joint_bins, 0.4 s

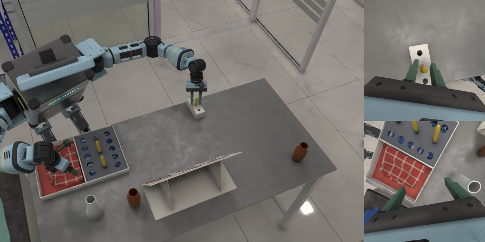R joints 131 43 -75 90 111 -103 -57, 521 -210 1044, -9 25 -96, 94 35 0, 100. L joints 115 76 -76 73 104 -79 -45, 553 559 922, 33 -28 -90, -65 -76 0, 30. Torso joints 346. Base. Camera 1384 -398 2361, -43 44 -79, 68 73 4

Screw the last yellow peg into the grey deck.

128 128 128 128 128 128 128 231 126 127 128 128 128 131 128 69 128 128 128 128
